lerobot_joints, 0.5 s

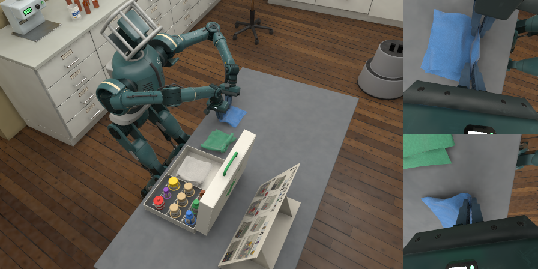R joints 104 -12 -123 79 -68 51 169, 418 135 16, 6 14 -99, -100 -3 -6, 7. L joints 80 68 -97 111 -79 54 -55, 416 223 19, 8 -47 -88, -100 -1 -8, 7. Torso joints 327. Base. Camera 1072 -1016 1343, -38 55 -74, 87 49 -8
{"right_j1.pos": 104.5, "right_j2.pos": -11.9, "right_j3.pos": -122.6, "right_j4.pos": 78.9, "right_j5.pos": -68.5, "right_j6.pos": 51.1, "right_j7.pos": 169.4, "right_grip.pos": 6, "left_j1.pos": 80.1, "left_j2.pos": 68.5, "left_j3.pos": -97.3, "left_j4.pos": 111.4, "left_j5.pos": -79.1, "left_j6.pos": 54.2, "left_j7.pos": -55.2, "left_grip.pos": 6, "t1.pos": 327.1, "forward.pos": 0.0, "left.pos": 0.0, "turn_left.pos": 0.0}

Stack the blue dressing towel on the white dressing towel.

{"right_j1.pos": 105.4, "right_j2.pos": -11.4, "right_j3.pos": -121.7, "right_j4.pos": 79.0, "right_j5.pos": -67.7, "right_j6.pos": 52.1, "right_j7.pos": 168.9, "right_grip.pos": 7, "left_j1.pos": 81.0, "left_j2.pos": 68.6, "left_j3.pos": -96.7, "left_j4.pos": 111.9, "left_j5.pos": -78.9, "left_j6.pos": 55.6, "left_j7.pos": -54.4, "left_grip.pos": 6, "t1.pos": 326.9, "forward.pos": 0.0, "left.pos": 0.1, "turn_left.pos": 0.0}
